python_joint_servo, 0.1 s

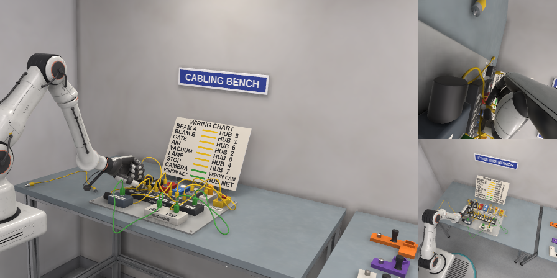R joints -6 38 119 48 -53 -72, 723 -72 54, 43 -76 -49, 86 50 -3, 0, tips 22 51 154, 26 80 156, 9 64 89, -14 62 79, -32 59 72. Torso joints 573. Base. Camera -624 -1128 671, 85 48 -22, 50 -87 6
arm.servo_j([-0.106, 0.664, 2.072, 0.831, -0.930, -1.263])
arm.gripper.move(0.000)
arm.move_thumb(0.022, 0.051, 0.154)
arm.move_index(0.026, 0.080, 0.156)
arm.move_middle(0.009, 0.064, 0.089)
arm.move_ring(-0.014, 0.062, 0.079)
arm.move_little(-0.032, 0.059, 0.072)
torso.move(0.573)
base.move(0.000, 0.000, 0.000)

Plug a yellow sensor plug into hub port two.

arm.servo_j([-0.107, 0.678, 2.070, 0.834, -0.940, -1.256])
arm.move_thumb(0.028, 0.072, 0.143)
arm.move_index(0.031, 0.059, 0.143)
arm.move_ring(-0.015, 0.062, 0.079)
arm.move_little(-0.031, 0.060, 0.071)
